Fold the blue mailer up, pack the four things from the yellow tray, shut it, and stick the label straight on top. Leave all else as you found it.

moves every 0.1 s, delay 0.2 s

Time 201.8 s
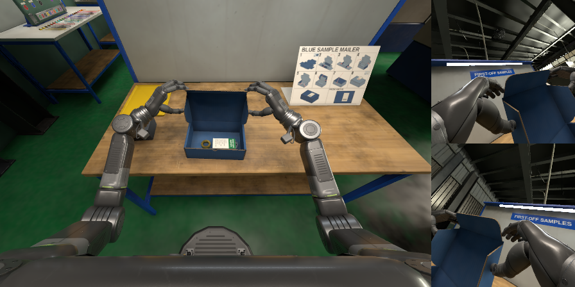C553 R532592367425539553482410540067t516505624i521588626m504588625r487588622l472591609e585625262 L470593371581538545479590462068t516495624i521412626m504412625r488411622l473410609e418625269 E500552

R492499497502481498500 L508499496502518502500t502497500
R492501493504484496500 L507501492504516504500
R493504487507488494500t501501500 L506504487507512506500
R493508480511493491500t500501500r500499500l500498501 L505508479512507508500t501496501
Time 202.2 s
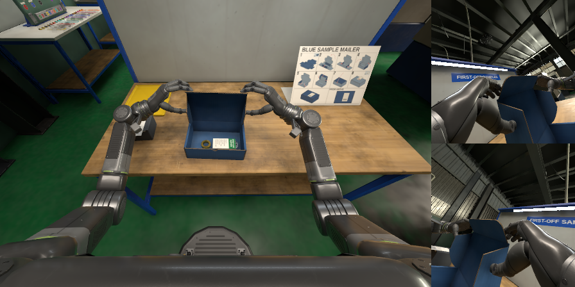C553 R529592366415539535473410534068t516505625i521588626m504588625r487588622l472591609e584621272 L472593369588539527470590469069t516496624i521412626m504412625r488411622l473410609e419619279 E500552

R493511474514498490500t499505500i500497500m500498500r500495500l500494501e507506485 L505511473515503509500
R494515471517500490500t499510500i500495500m500497500 L504515471518500509500t500497501
R495517471518500491500 L503517472518499508500t501497500i500502500
R496519473518500491500t501508500m500498500r500497500l500499499 L502519473518500507500t501496500m500501500r500504500l500504500
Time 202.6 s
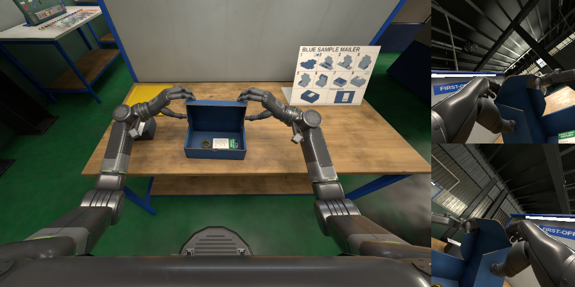C553 R526596359416544532459410516067t515505625i521588625m504587625r488586622l472586610e585621271 L474596361586545523457589489069t515495625i521411625m504412625r488411622l473410609e418619279 E500552

R496519475517501492500t501504500r500497500l500498500 L501519475517500506500t501493500i500504500m500502500r500505500l500504500
R497514484511501494500t501501500i500497500 L500514483512500504500i500503500l500503500
R497507492t501500500i500498500l500499500 Lt501493500i500504500m500502500r500503500l499500499
Rt502500500i500499500 Lt501493500i500504500m500502500r500502500l499499498
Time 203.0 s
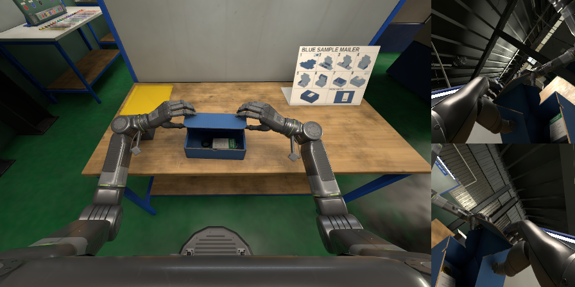C553 R526603349421545543449414496061t514509625i521586625m504585625r488582622l472584609e586625262 L474603352582545534449586510066t514494625i521412625m504413625r488415622l473416611e417624270 E500552

R499501500t502500500 Lm500502500r500502500l499499498
Ri500500501m500501500 Lt501496500
Rt502500500 Lt501498500i500502500r500501500
Lt501499500
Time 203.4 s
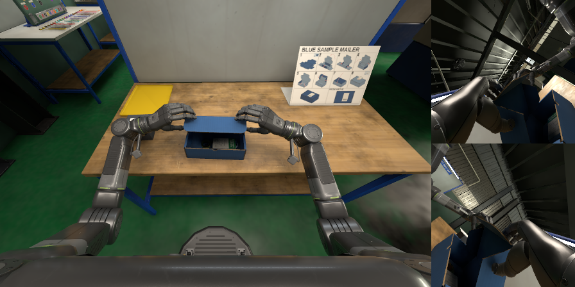C553 R525604349422545544448415494063t514507624i521586625m504585625r488581622l473583609e586626260 L474604351582545535449585512063t514492625i521413625m504415625r488418622l473417609e417625268 E500552

R500501500t501500500i500500499 L494492497499499500500i500501500
R501502499t500501500m500499500 L482479490497498500500t500499500i500501500e482496492
R502502498t500499500i500501500m500501500r500501500l500501500 L476464482493496499500t500500501i500499500m500499500r500499500l500499500e473494487
Rt500498500m500502500r500502500l500502500 L482456474488494499500t500503500i500496500m500496500r500495500l500496500
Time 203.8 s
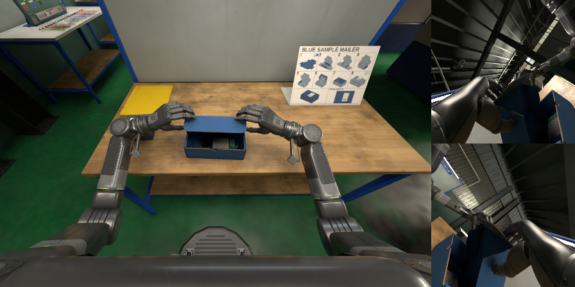C553 R525604349422545544448415494064t514507624i521588625m504586625r488581622l473583609e585626260 L473603351582545535449585511064t514493624i521413625m504415625r488418622l473417609e417625268 E500552

Rt501496500i500500501m500503500r500503500l500503500 L501461474487492498500t500504500m500495500r500491500l501494500
Rt501496500i500501500m500503500r500504500 L522473479489490499500
Rl500502500 L541488486493488499500l500498500
Rt502497500 L553497491495487500500l499497499
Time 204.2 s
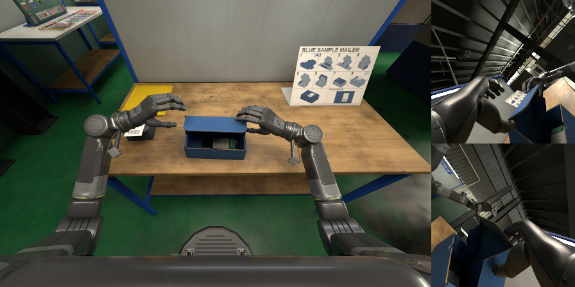C553 R526604348422545544447415494069t512505624i521590626m504588625r488583622l473586609e586626260 L469588342579549535449586494070t514495625i521410625m504411625r488412622l473411609e407623262 E500552

L558501493496486500500
L561502493497486500500t503496500e534515498
Rt503502501 L551501495498489499500t504493501e539517498
Ri500499500 L530500498t505492501
